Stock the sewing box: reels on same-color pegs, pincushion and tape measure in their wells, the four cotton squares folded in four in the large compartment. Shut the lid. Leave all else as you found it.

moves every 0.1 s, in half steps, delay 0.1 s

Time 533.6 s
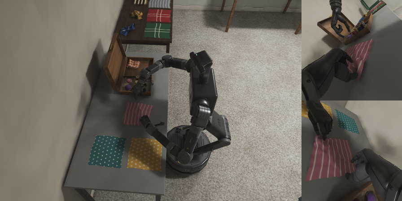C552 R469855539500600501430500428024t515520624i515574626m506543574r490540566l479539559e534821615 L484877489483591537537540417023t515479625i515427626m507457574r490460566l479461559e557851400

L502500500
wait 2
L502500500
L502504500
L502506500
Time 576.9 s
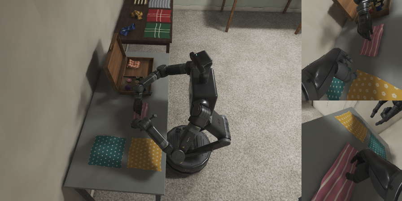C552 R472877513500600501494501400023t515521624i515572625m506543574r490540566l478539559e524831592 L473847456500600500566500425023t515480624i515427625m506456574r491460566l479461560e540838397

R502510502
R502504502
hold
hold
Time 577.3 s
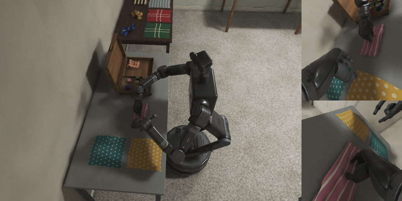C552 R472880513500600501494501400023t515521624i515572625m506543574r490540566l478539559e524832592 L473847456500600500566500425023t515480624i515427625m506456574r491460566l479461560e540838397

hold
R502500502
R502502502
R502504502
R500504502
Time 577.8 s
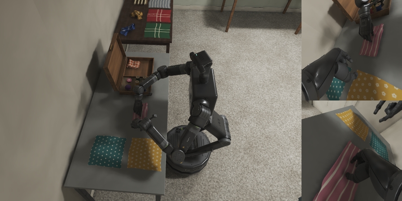C552 R472881513500600501494501400023t515521624i515572625m506543574r490540566l478539559e524832592 L473847456500600500566500425023t515480624i515427625m506456574r491460566l479461560e540838397

R500504502
R502504502
R502504502
R502506502
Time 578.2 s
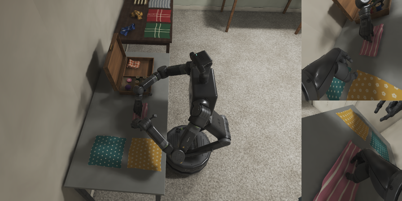C552 R472882513500600501494501400022t515521624i515572625m506543574r490540566l478539559e525832592 L473847456500600500566500425023t515480624i515427625m506456574r491460566l479461560e540838397

R502508502
hold
R502506502i499502500
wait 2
R502504504
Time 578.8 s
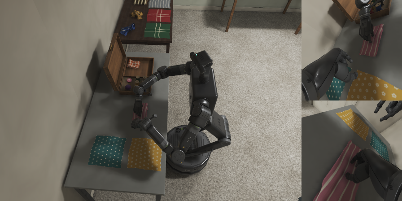C552 R472882513500600501494501400023t515521625i515572625m506543574r490540566l478539559e524833592 L473847456500600500566500425023t515480624i515427625m506456574r491460566l479461560e540838397

Rt501501501i500502501
hold
R502504502i500502501
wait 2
Rt500505499i499497500
Rt500507499i500494499
Ri500493499
R502504504t500505500i500493500
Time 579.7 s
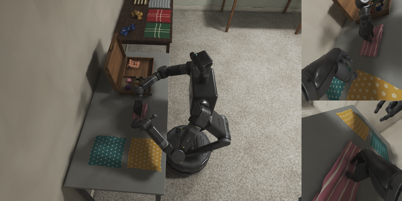C552 R472882513500600501494501400016t515525624i515569625m506543574r490540566l478539559e524833592 L473847456500600500566500425023t515480624i515427625m506456574r491460566l479461560e540838397

hold
Rt500504500i500495500
Rt500505500i501493500
Rt500505500i501493500
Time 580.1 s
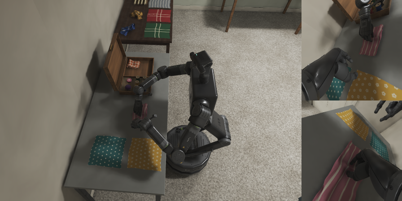C552 R472881513500600500494500400010t515529625i515564626m506543574r490540566l478539559e524833592 L473847456500600500566500425023t515480624i515427625m506456574r491460566l479461560e540838397

R502504504t500505500i501492500
Rt500505500i501491499
Rt500505500i501490499
Rt500505500i501491499
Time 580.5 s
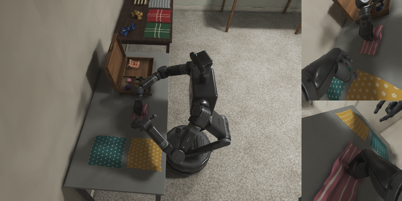C552 R472881512500600500494500400000t515535625i516556626m506543574r490540566l478539559e525833592 L473847456500600500566500425023t515480624i515427625m506456574r491460566l479461560e540838397

Rt500506500i501492499
Rt500506500i501493498
Rt500503499i501496499
R502504502t501514495i503485495m500500499r500500499l501500499
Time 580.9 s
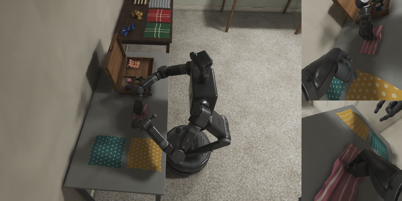C552 R472881513500600501494501400000t515537626i516553626m506543574r490540566l478539559e524832592 L473847456500600500566500424023t515480624i515427625m506456574r491460566l479461560e540838397

Rt502524490i505475489m500500497r500500497l501500497
R502502502t503531486i505469484
Rm500500497r500500497l501500497
Ri506470484m500500497r500500497
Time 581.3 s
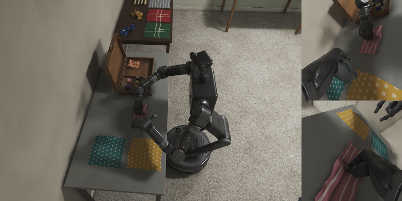C552 R472881513500600501494501400000t515538625i517551626m506543571r490540563l479539556e524832592 L473847456500600500566500425023t515480624i515427625m506456574r491460566l479461560e540838397

R502504502m500500497l500500498
Rm500500497r500500497l500500498
Rm500500497l500500498
Rm500500497r500501497l500501498
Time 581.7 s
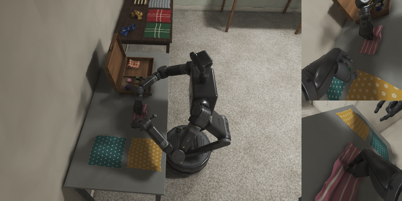C552 R472881513500600501494501400000t515538625i517551626m506544567r490540560l479540554e524832592 L473847456500600500566500425023t515480624i515427625m506456574r491460566l479461560e540838397

Rm500500497l500501498
Rr500501498
R502496502m500501498r500501498l500501499
R502494502l500501499
R502486502m500501499r500501499
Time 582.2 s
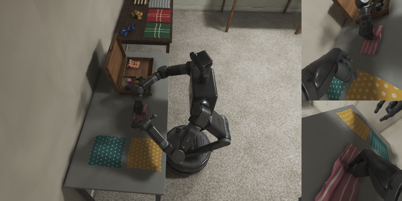C552 R472881513500600501494501400000t515538625i517551626m506544563r490541557l478541551e524832592 L473847456500600500566500425023t515480624i515427625m506456574r491460566l479461560e540838397

R502476502r500501499
R502462502r499502499
R502456500
R502452500
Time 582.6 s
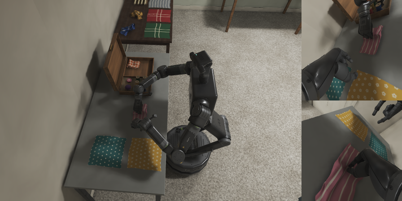C552 R472876513500600501494501400000t515538625i517551626m506545563r490543556l478542551e524830593 L473847456500600500566500425023t515480624i515427625m506456574r491460566l479461560e540838397

R502452502
R502452502
R502452502
R502450502
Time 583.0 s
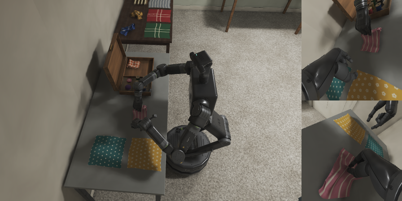C552 R472867513500600501494501400000t515538625i517551626m506545563r489543556l478542551e522826594 L473847456500600500566500425023t515480624i515427625m506456574r491460566l479461560e540838397

R504452502
R504452504500502500500
R507454505
R507452505498502500500
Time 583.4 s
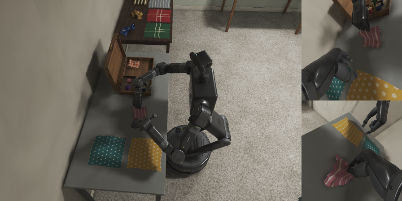C552 R473857513500600501493501400000t515538625i517551626m506545563r489543556l478542551e521822595 L473847456500600500566500425023t515480624i515427625m506456574r491460566l479461560e540838397

R507452505498504500500
R507454507e495474511
R507454507500502500500
R507456505500502500500
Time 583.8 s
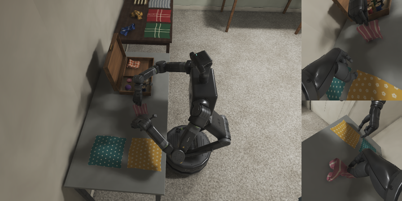C552 R474848514500600500491500400000t515538625i517551626m506545563r489543556l478542551e520818597 L473847456500600500566500425023t515480624i515427625m506456574r491460566l479461560e540838397

R505462506
R505472506500502500500
R504480504
R504488502
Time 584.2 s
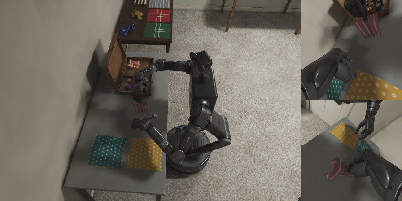C552 R474841515500600500490500400000t515538625i517551626m506545563r489543556l478542551e519815597 L473847456500600500566500425023t515480624i515427625m506456574r491460566l479461560e540838397

R502494502
hold
hold
hold
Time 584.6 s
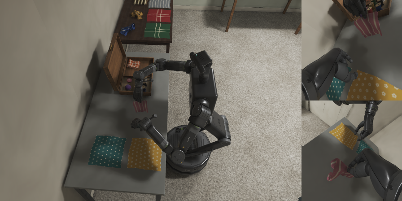C552 R474840515500600500490500400000t515538625i517551626m506545563r489543556l478542551e519815597 L473847456500600500566500425023t515480624i515427625m506456574r491460566l479461560e540838397

hold
hold
hold
hold
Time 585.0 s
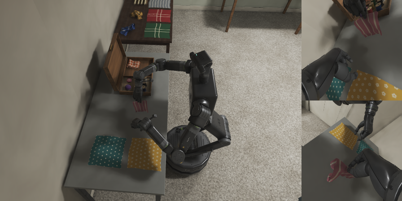C552 R474840515500600500490500400000t515538625i517551626m506545563r489543556l478542551e519815597 L473847456500600500566500425023t515480624i515427625m506456574r491460566l479461560e540838397

hold
hold
hold
hold
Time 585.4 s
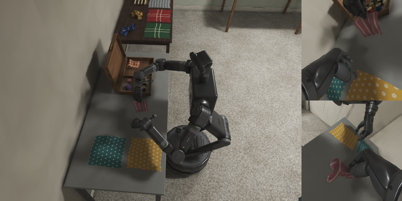C552 R474840515500600500490500400000t515538625i517551626m506545563r489543556l478542551e519815597 L473847456500600500566500425023t515480624i515427625m506456574r491460566l479461560e540838397

hold
hold
R505494508500504500500
R507492513500506500500
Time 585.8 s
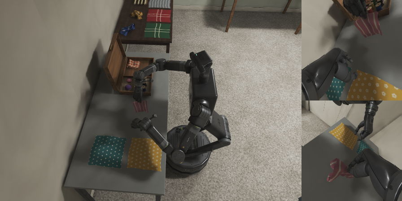C552 R474840515500600500490500401000t515538625i517551626m506545563r489543556l478542551e519815598 L473847456500600500566500425023t515480624i515427625m506456574r491460566l479461560e540838397

R510488523500508500500
R513484531500512500500
R516480541500514500500
R518478546498516500500
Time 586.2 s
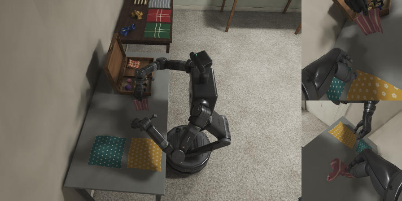C552 R476838519500600500483500401000t515538625i517551626m506545563r489543556l478542551e522814603 L473847456500600500566500425023t515480624i515427625m506456574r491460566l479461560e540838397

R521478548500518500500
R520478546500520500500
R518478546500518500500
R518478546500518498500
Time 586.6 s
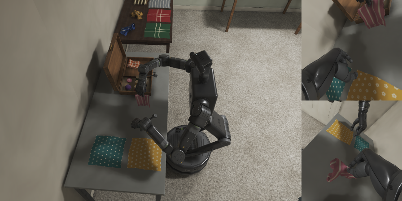C552 R480834529500600500470500405000t515538625i517551625m506545563r489543556l478542551e528813612 L473847456500600500566500425023t515480624i515427625m506456574r491460566l479461560e540838397

R518480546500518498500
R518482546500518500500
R517486549500520500500
R517488549500520500500
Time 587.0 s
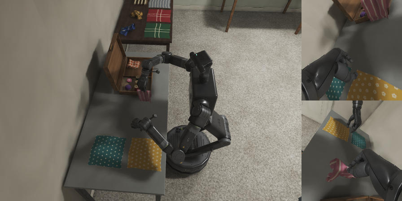C552 R483830538500600500458500409000t515538625i517551625m506545563r489543556l478542551e535811620 L473847456500600500566500425023t515480624i515427625m506456574r491460566l479461560e540838397

R515492549500520500500
R513494549500520500500e540486536
R515496549500520500500
R515496549500520500500
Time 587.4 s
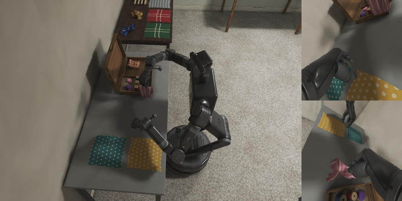C552 R486829550500600499444499417000t515538625i517551626m506545563r489543556l478542551e543809628 L473847456500600500566500425023t515480624i515427625m506456574r491460566l479461560e540838397

R515496549500520500500
R513496549500520500500
R513496547502520500500
R515496547502520500500
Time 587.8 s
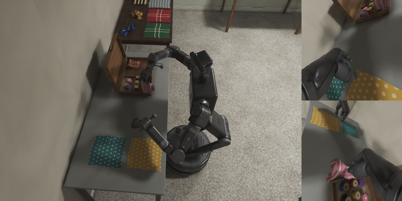C552 R489829559500600499434499425000t516538625i517551626m506545563r489543556l478542551e552807634 L473847456500600500566500425023t515480624i515427625m506456574r491460566l479461560e540838397

R515496547500520500500
R513496549500520500500
R513496549500520500500
R515496549500520500500
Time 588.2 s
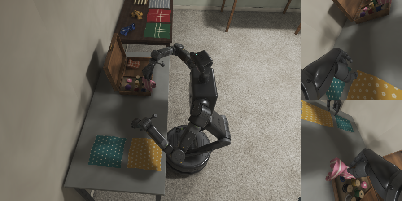C552 R491828569500600500424500435000t516538625i517551626m506545563r489543556l478542551e561804639 L473847456500600500566500425023t515480624i515427625m506456574r491460566l479461560e540838397

R515496547500520500500
R513496547500520500500
R513496547500520500500
R513496547500520500500
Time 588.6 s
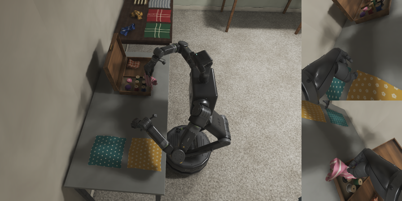C552 R494828580500600500414499448000t516538625i517551626m506545563r489543556l478542551e571801642 L473847456500600500566500425023t515480624i515427625m506456574r491460566l479461560e540838397

R513496547500520500500
R515496547502520500500
R515498547500520500500
R515498547500518500500
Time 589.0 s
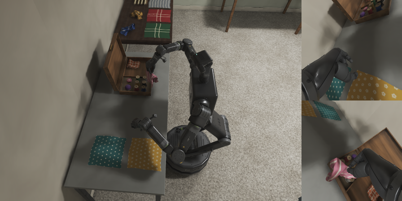C552 R497827588500600500409500460000t516538625i517551625m506545563r489543556l478542551e581797644 L473847456500600500566500425023t515480624i515427625m506456574r491460566l479461560e540838397

R517500549500518500500
R519502548500518502500
R521504550500518502500
R521504550500518502500
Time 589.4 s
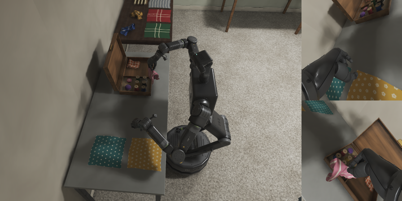C552 R500828598499600500404499472000t516538625i517551625m506545563r489543556l478542551e592791645 L473847456500600500566500425023t515480624i515427625m506456574r491460566l479461560e540838397

R521504548500518502500
R521504548500518502500
R521504548500518502500e545478492
R519504548500518500500
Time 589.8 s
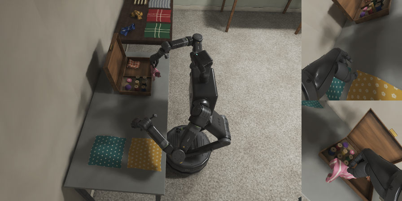C552 R505829609497600500401497484000t516538625i517551625m506545563r489543556l478542551e603785643 L473847456500600500566500425023t515480624i515427625m506456574r491460566l479461560e540838397

R519504550500518502500
R519504548500518502500
R521504548500518502500
R521504548500518502500
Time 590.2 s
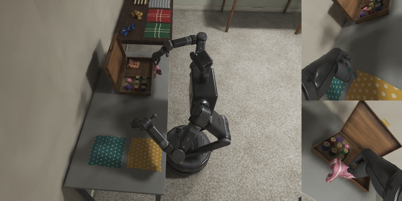C552 R508830619496600500400496497000t516538625i517551625m506545563r489543556l478542551e611781641 L473847456500600500566500425023t515480624i515427625m506456574r491460566l479461560e540838397

R521506550500518502500
R519508548500516500500
R518516544500516500500
R514528539500514500500
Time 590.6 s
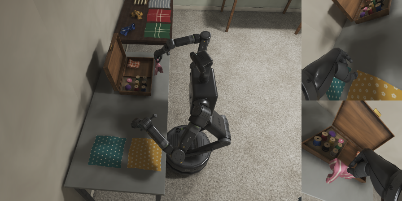C552 R513832629495600500401495509000t516538625i517551625m506545563r489543556l478542551e617777639 L473847456500600500566500425023t515480624i515427625m506456574r491460566l479461560e540838397

R508544525
R503556514500504498500
R501556506
R498546502
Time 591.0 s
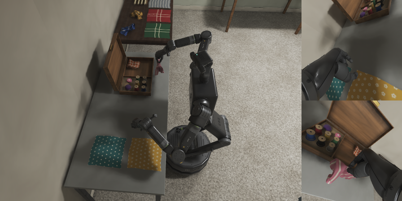C552 R515843635496600500401496515000t516538625i517551625m506545563r489543556l478542551e616777639 L473847456500600500566500425023t515480624i515427625m506456574r491460566l479461560e540838397

R500532500
R500518500
R500506500
hold
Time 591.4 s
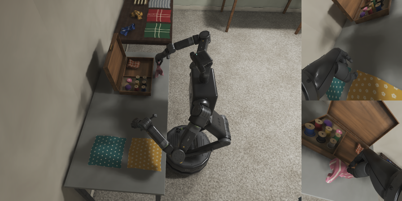C552 R515848635496600500401496515000t516538625i517551625m506545563r489543556l478542551e615777639 L473847456500600500566500425023t515480624i515427625m506456574r491460566l479461560e540838397

hold
hold
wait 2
R497498494
R495496494
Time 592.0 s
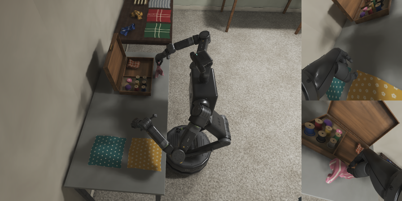C552 R515848635496600500401496515000t516538625i517551625m506545563r489543556l478542551e615777639 L473847456500600500566500425023t515480624i515427625m506456574r491460566l479461560e540838397

hold
hold
hold
hold
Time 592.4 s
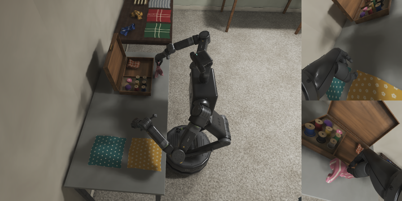C552 R514848634496600500401496515000t516538625i517551625m506545563r489543556l478542551e615777640 L473847456500600500566500425023t515480624i515427625m506456574r491460566l479461560e540838397

hold
hold
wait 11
R496500498
R492502501500500498500
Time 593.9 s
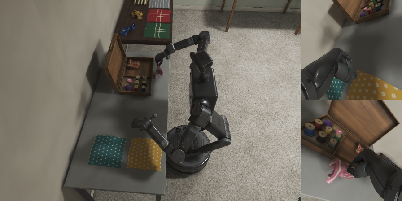C552 R514848634496600500401496515000t516538625i517551625m506545563r489543556l478542551e614777640 L473847456500600500566500425023t515480624i515427625m506456574r491460566l479461560e540838397

R484504502
R478506504500500496500
R472508505502500496500
R470510505501500494500
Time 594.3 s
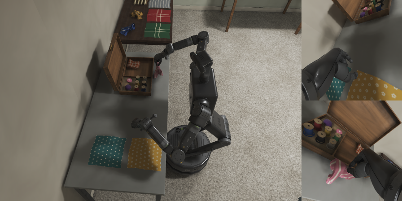C552 R510850635498600500401499514000t516538625i517551625m506545563r489543556l478542551e610780641 L473847456500600500566500425023t515480624i515427625m506456574r491460566l479461560e540838397

R468510505
R466510505499500494500
R468510503499500494500
R468510501499500494500
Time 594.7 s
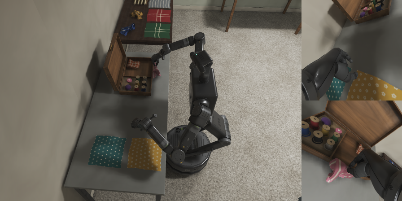C552 R504852637503600500401503514000t516538625i517551625m506545563r489543556l478542551e602785644 L473847456500600500566500425023t515480624i515427625m506456574r491460566l479461560e540838397

R468510503499500494500
R468510503499500494500
R468510501501500494500
R470512501501500494500
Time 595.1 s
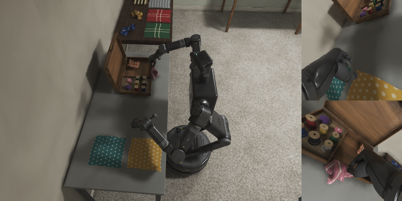C552 R498855637507600499401507514000t516538625i517551625m506545563r489543556l478542551e595791645 L473847456500600500566500425023t515480624i515427625m506456574r491460566l479461560e540838397

R472514501499500494500
R472514501499500494500
R472514501499500492500
R472514501499500492500
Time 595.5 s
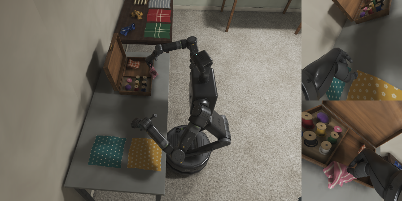C552 R492858638511599499402511514000t516538625i517551625m506545563r489543556l478542551e587797645 L473847456500600500566500425023t515480624i515427625m506456574r491460566l479461560e540838397

R472514501499500492500
R474514500499500492500
R474514500499500492500
R474516500501500492500
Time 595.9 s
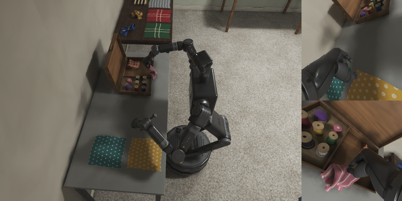C552 R487861638518598497403518514000t516538625i517551625m506545563r489543556l478542551e579802644 L473847456500600500566500425023t515480624i515427625m506456574r491460566l479461560e540838397

R474516498501500492500
R476516498499500492500e459514490
R480514500499500494500e467508491
R484512500499500494500
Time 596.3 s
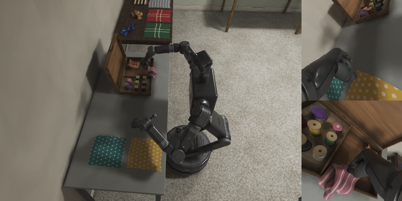C552 R482865638523597497404524514000t516538625i517551626m506545563r489543556l478542551e571805642 L473847456500600500566500425023t515480624i515427625m506456574r491460566l479461560e540838397

R490508499
R492504499
hold
hold
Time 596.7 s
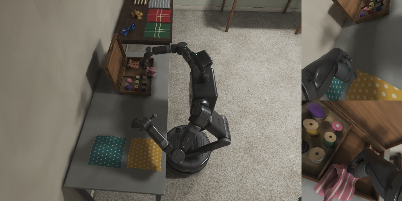C552 R479867639526597497404526513000t516538625i517551626m506545563r489543556l478542551e568806641 L473847456500600500566500425023t515480624i515427625m506456574r491460566l479461560e540838397

R502496500
hold
R502498500500500498500
R502498498
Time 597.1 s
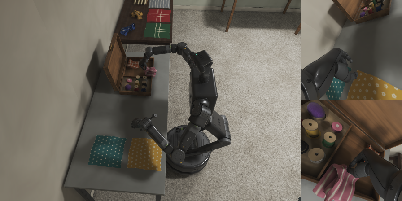C552 R480867639525597497404526514000t516538625i517551626m506545563r489543556l478542551e568806641 L473847456500600500566500425023t515480624i515427625m506456574r491460566l479461560e540838397

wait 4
R502496500
hold
hold
hold
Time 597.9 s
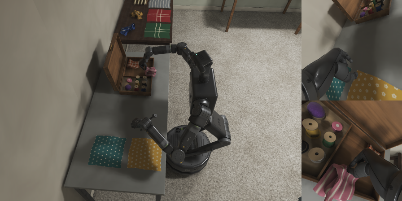C552 R480867639526596497405526513000t516538625i517551626m506545563r489543556l478542551e568806641 L473847456500600500566500425023t515480624i515427625m506456574r491460566l479461560e540838397

hold
R500500498
R496502498
R488506499
R482508500
R476510498500502502500
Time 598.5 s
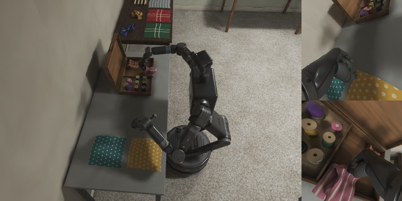C552 R477868639526596497405527513000t516538625i517551626m506545563r489543556l478542551e566807640 L473847456500600500566500425023t515480624i515427625m506456574r491460566l479461560e540838397

R472512501
R470512499
R472512501
R472512501500500502500
